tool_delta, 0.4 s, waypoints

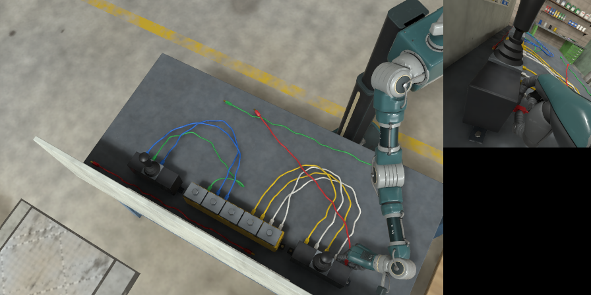R 309 1713 224, -36 93 -6, -76 -25 60, 1, tips 12 36 105, 23 58 109, 7 45 62, -10 43 56, -22 42 51. Base. Camera 1760, -8 92 38, 100 9 0

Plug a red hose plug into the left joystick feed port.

R493503500502504490507t500493500i495507499m500500502r500500501l500500501 B499500500
